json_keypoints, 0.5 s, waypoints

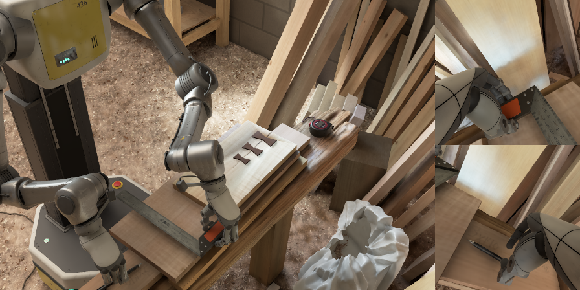R 570 -326 805, 0 0 -100, 97 -24 0, 11, tips 17 32 122, 18 70 124, 7 47 80, -11 43 71. L 697 -89 833, -24 -13 -96, -97 1 24, 36, tips 14 -25 134, 26 -77 135, 7 -77 135, -11 -45 62. Base. Camera 1196 -716 1893, -45 58 -68, 79 62 1
{"right": {"points": [569.9, -325.7, 925.0, 554.9, -322.2, 805.0, 584.5, -329.5, 805.0], "thumb": [16.6, 31.7, 122.1], "index": [17.8, 70.1, 123.6], "middle": [6.7, 46.7, 79.9], "ring": [-10.7, 43.5, 71.2]}, "left": {"points": [726.0, -73.6, 948.5, 669.9, -89.2, 839.9, 724.1, -89.5, 826.3], "thumb": [14.3, -24.8, 134.1], "index": [26.1, -76.5, 135.2], "middle": [6.5, -77.2, 135.1], "ring": [-10.8, -45.0, 62.0]}, "base": [0.0, 0.0, 0.000]}

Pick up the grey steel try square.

{"right": {"points": [570.0, -325.2, 925.0, 555.1, -322.0, 805.0, 584.5, -329.2, 805.0], "thumb": [16.2, 32.4, 121.4], "index": [17.7, 70.2, 123.7], "middle": [6.6, 46.9, 79.5], "ring": [-10.3, 43.8, 71.2]}, "left": {"points": [710.2, 4.0, 965.3, 661.3, -10.8, 854.7, 701.5, -10.9, 844.7], "thumb": [17.2, -53.0, 125.5], "index": [24.5, -62.0, 131.6], "middle": [5.9, -62.6, 130.3], "ring": [-10.8, -45.5, 60.8]}, "base": [-0.1, 0.0, 0.000]}
